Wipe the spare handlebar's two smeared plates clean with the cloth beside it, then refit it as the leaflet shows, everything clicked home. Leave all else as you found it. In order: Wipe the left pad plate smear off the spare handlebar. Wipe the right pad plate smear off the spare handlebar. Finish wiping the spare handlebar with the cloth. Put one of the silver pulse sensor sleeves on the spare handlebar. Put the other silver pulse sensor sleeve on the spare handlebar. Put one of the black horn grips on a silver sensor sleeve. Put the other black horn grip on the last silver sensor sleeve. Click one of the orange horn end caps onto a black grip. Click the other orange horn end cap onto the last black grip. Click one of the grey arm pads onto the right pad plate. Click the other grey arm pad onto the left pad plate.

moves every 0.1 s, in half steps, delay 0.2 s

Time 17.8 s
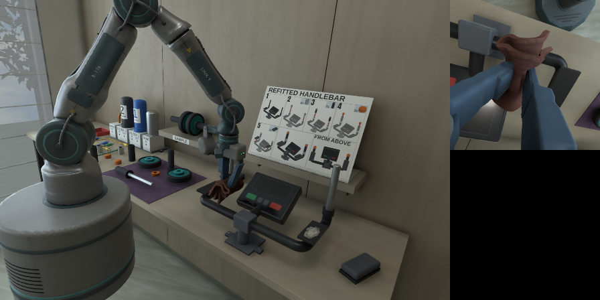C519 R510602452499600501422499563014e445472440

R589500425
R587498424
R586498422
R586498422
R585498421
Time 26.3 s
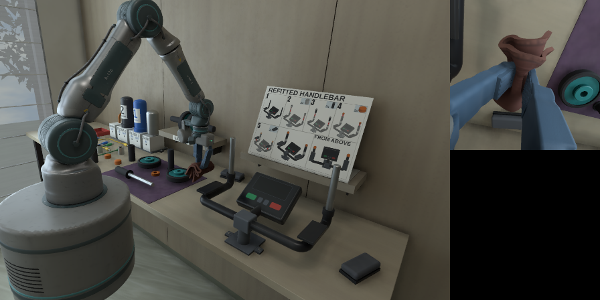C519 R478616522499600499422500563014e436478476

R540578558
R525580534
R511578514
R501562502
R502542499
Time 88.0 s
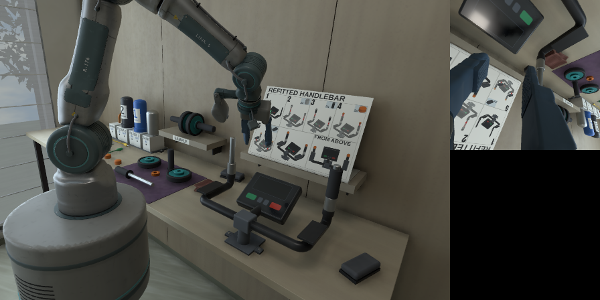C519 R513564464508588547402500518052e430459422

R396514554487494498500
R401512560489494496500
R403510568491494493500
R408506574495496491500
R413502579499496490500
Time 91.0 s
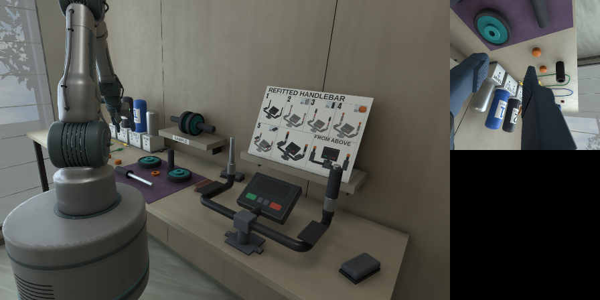C519 R369589564488584552403500477052e396467465

R400544542497490503500
R401546543498492501500
R402546542498492501500
R405546544498492499500
R407546548498492499500
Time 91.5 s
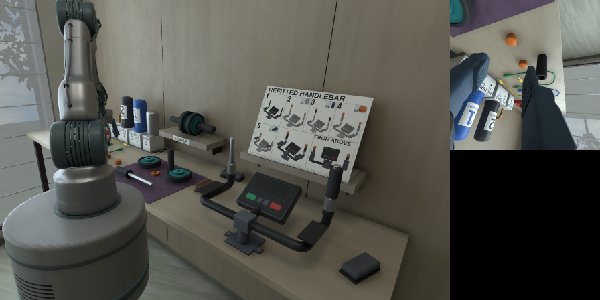C519 R343601575483586548405498470052e383480479

R409546550499494498500
R415542548501494498500
R444528534
R478510515
hold
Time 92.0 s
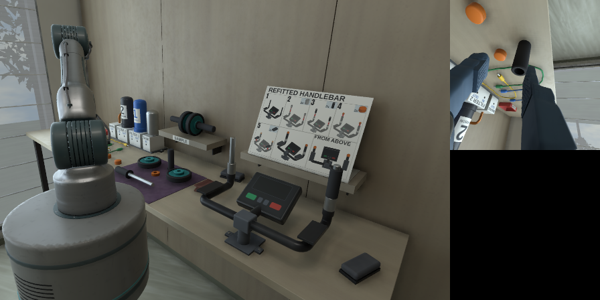C519 R324610586482587547406500465052e370495490

hold
R503498499500500500500
hold
hold
R503498497
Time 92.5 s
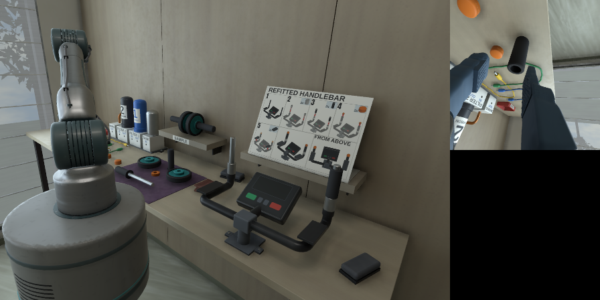C519 R324611586482587547406499465052e370496491

hold
R489504507
R471512515501498498500
R472512513
R487504506
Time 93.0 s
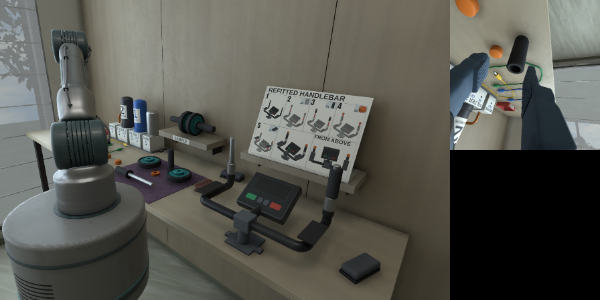C519 R321612588482587547406500465052e368499492

hold
hold
hold
R499496497
hold
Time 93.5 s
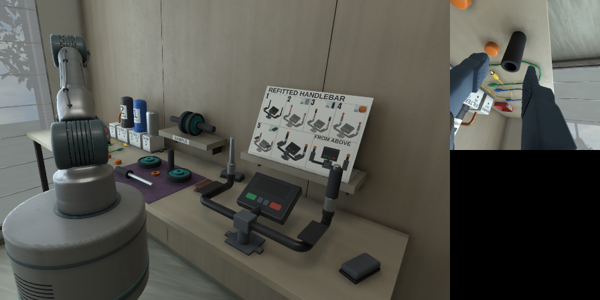C519 R320613589483587547406500465052e367500493

R501494496
hold
hold
hold
R500522511
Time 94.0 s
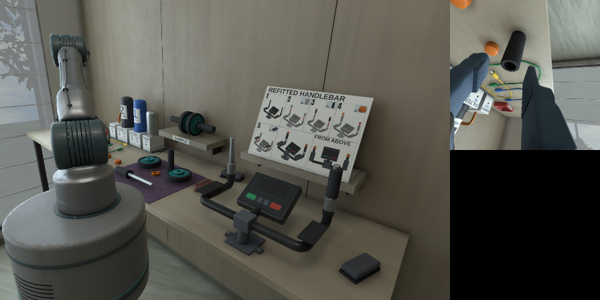C519 R320613589483587547407500465052e367500492

R497546525
R496564533
R492560531
R493546523
R496530516502500501491
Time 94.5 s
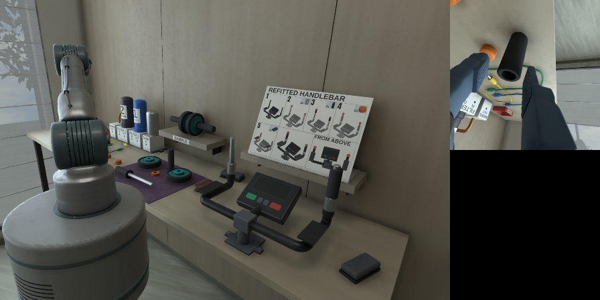C519 R318624595483587546407500465052e365511499

R504512508
R507504503
hold
hold
hold
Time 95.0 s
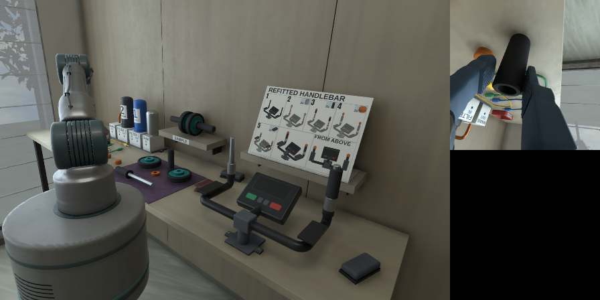C519 R318629598482586547407500464043e364515501

R503496497500500500489
hold
hold
hold
hold
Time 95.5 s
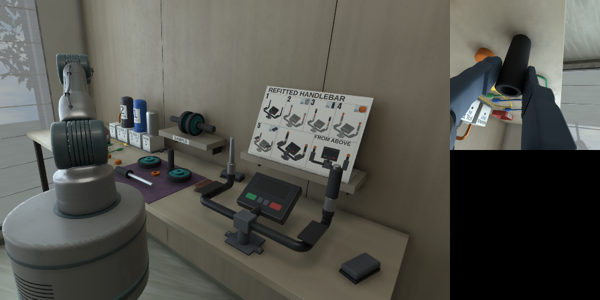C519 R319629598483587547407500464034e365515501

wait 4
R503496497
hold
hold
hold
R504468484
R509438469
R527414452
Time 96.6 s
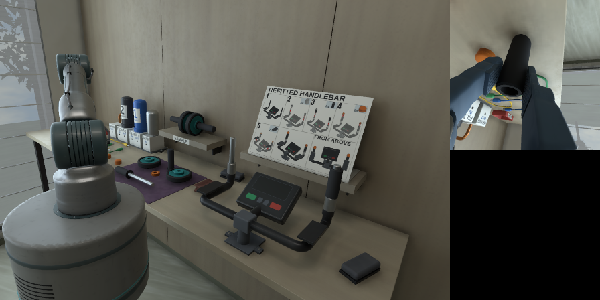C519 R319628598483587547407500465034e365514500

R548418441497502501500
R572430440497504501500
R587442443497506501500
R594450444498508499500
R597450445500508500500
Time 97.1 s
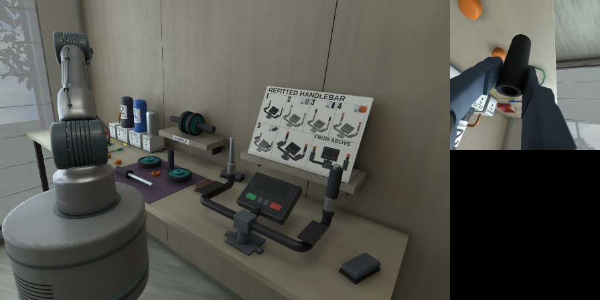C519 R330611585482586547406499466034e374492489

R598450446501508498500
R598450447501508498500
R599450448499508498500
R600450450499510498500
R603450451499510496500
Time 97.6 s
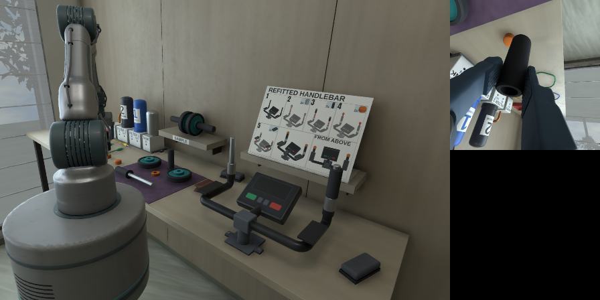C519 R356598571486586549404500473034e387476476

R603452452501512496500
R604454451501512496500
R605454452500514498500
R606454452498516498500
R606454454498520498500
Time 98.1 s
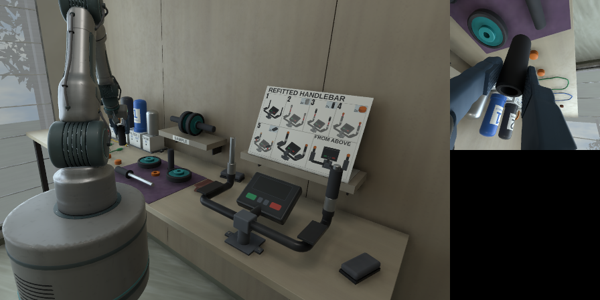C519 R379588560492586550402502481034e399465460

R608456454498522498500
R610456455500524498500
R610458455500526500500
R610458455498528500500
R612460456498532502500
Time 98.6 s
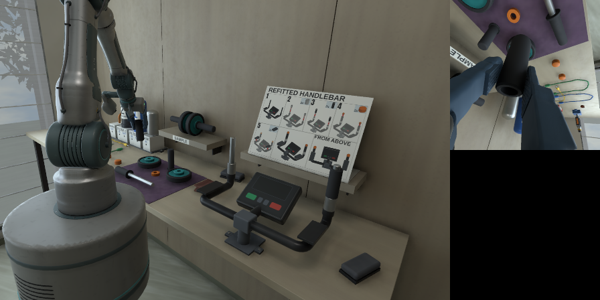C519 R408576548502586551400502501034e407459444

R612458460500534504500
R612460461500536504500
R613460461499538504500
R614460461499538504500
R615460465499538504500
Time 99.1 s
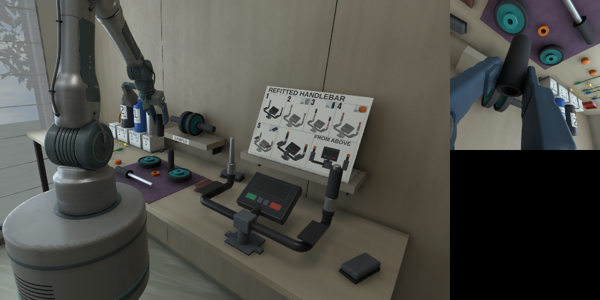C519 R435567537513587548404498529034e410457432

R614460467502536504500
R615462466502536504500
R615464464501534502500
R616468462500530500500
R614470459499526498500
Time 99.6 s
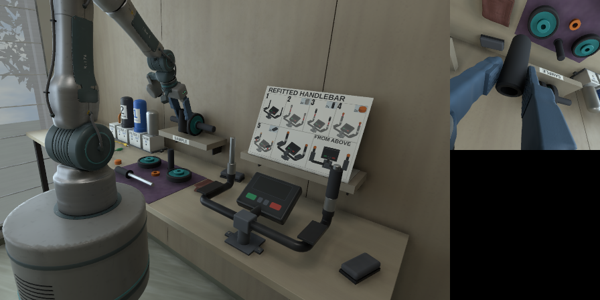C519 R463558529523587544418493556034e412456427

R614474455500524497500
R613478452499522496500
R611482448497518494500
R608486443496514493500
R601488443494512492500
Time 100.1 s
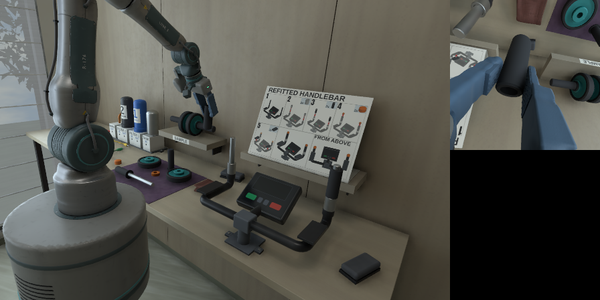C519 R491553518531587538430494571034e416457429

R582490450494510492500
R558494463
R531496479
hold
R498498496
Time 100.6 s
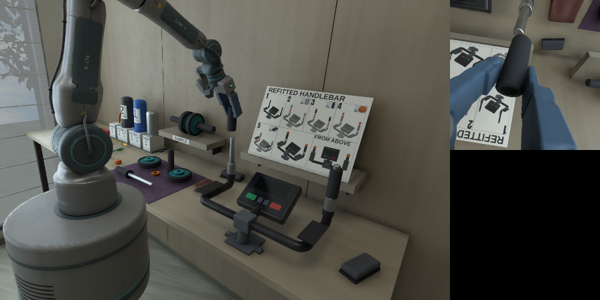C519 R508551508537587533434499575034e420457430

hold
hold
R498496499
R498498499498500499500
R496510499
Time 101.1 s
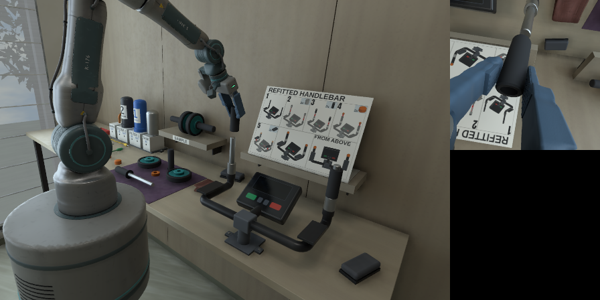C519 R509551507538587533434500575034e420457430

R493524499500500497500
R493528499
R494522498
R495516496
R497512497
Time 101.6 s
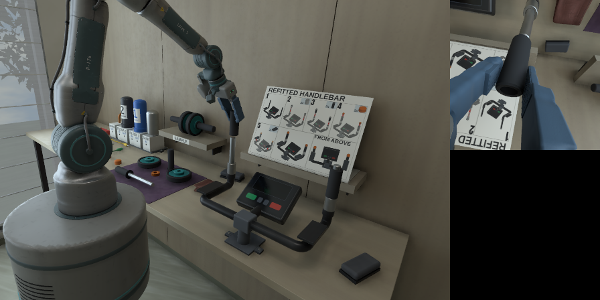C519 R509556508539586533434501575034e421458431

hold
hold
hold
R500502497500500500490
R500504497501500498490
R500512497501500498490
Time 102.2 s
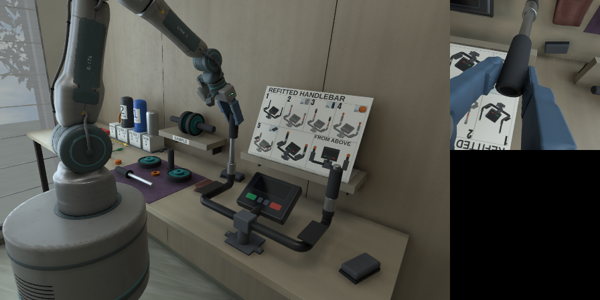C519 R508558508539586533434501575034e422458432

R500524497
R500548497
R501572498499500502500
R501592498
R503598497
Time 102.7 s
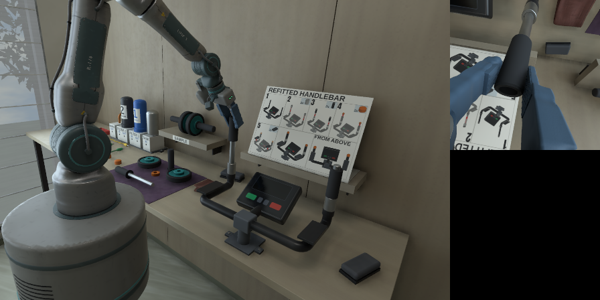C519 R508566508540586533434501576035e424458434

R501594496
R501588496
R501574496
R501558496
R501536496
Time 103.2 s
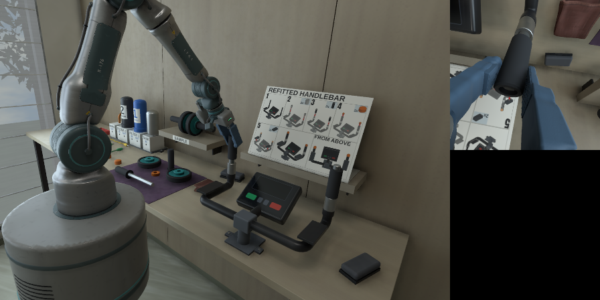C519 R508583508540586533434501575035e433462442

R501522496
R501512496
R501502496
R501500496
hold
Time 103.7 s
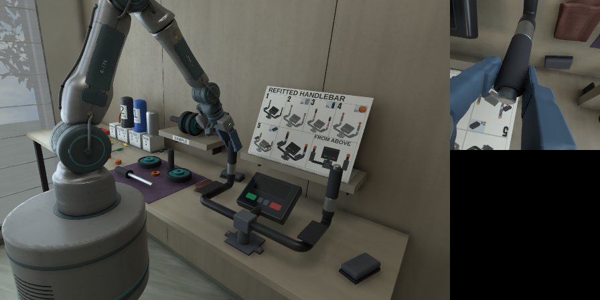C519 R508584508540586533434501575035e434462442

hold
R500496497500500500500
hold
hold
hold
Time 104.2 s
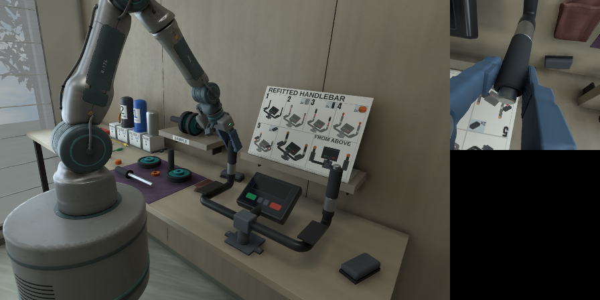C519 R508584508539586533434501575035e433462442

R498496499
hold
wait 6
R498498499500500500510
R498498499500500500509
hold
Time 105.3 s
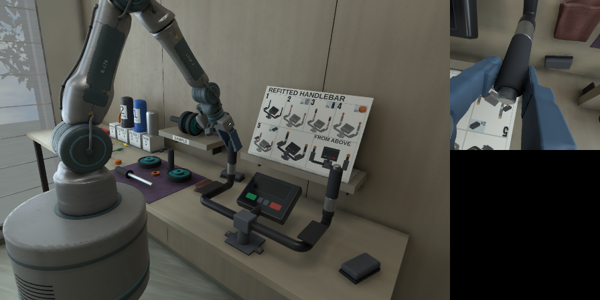C519 R508584508539586533434501575035e434462442

hold
R497498497500500500508
R497496497
R496492499
R490470496
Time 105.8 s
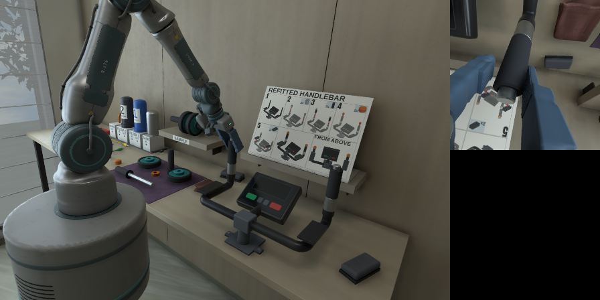C519 R508584508539586533434501576053e433462442

R482442493
R472420489500496500500
R461416490497492500500
R432436504494480500500
R403462520493466499500
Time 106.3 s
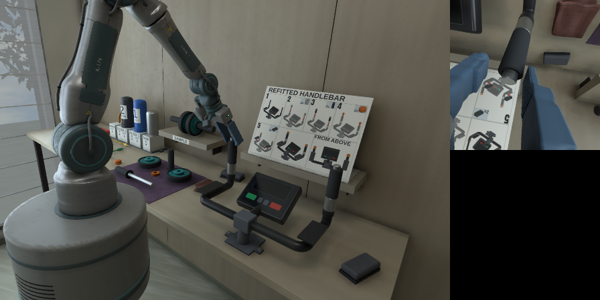C519 R503571506539586534433501574052e424458434

R387486534492458497500
R385500541492456497500
R388514549492456499500
R389522553494456501500
R392532556494456501500
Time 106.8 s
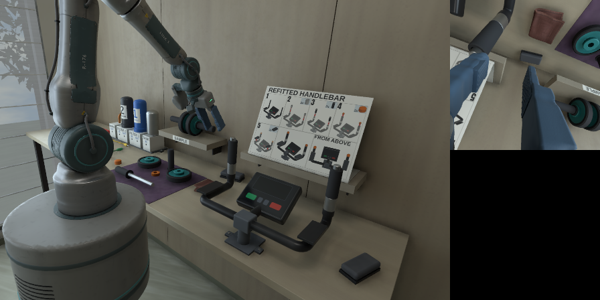C519 R481566513530587538414507551052e414456428

R396536557494458500500
R397540560494458500500
R399542561494458501500
R400542561494458501500
R403544559494458499500
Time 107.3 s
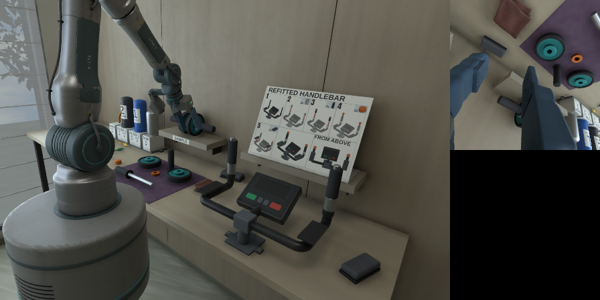C519 R455575528517590541402511517052e415458437

R403544560494460498500
R402544560494460500500
R401542562494462501500
R402542560496466501500
R405542562496470499500
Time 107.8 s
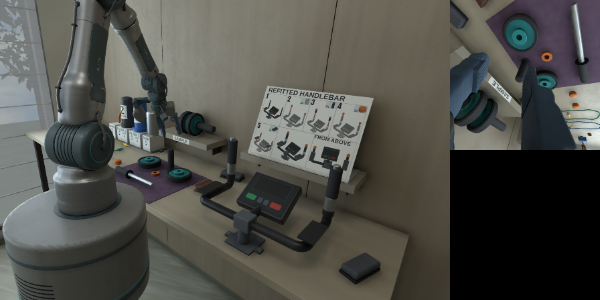C519 R429587544503593538403512478052e414462454

R404542561498472499500
R405542564499476502500
R405540563500480504500
R407540564500484504500
R407538562501486503500
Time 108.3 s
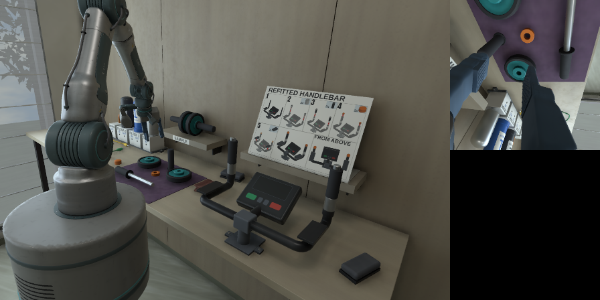C519 R408596559496594535410512458052e408471472

R406540562503488504500
R406538561502490504500
R407540560501492505500
R407538562503494507500
R408538562503494507500
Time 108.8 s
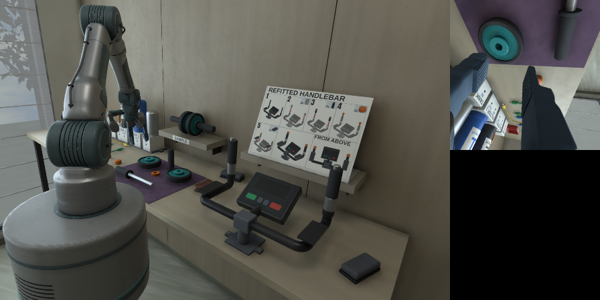C519 R382607577490594534415509448052e398482487

R406538560503496507500
R405540559503496507500
R407540560503496507500
R407538558502496508500
R407538558502496508500
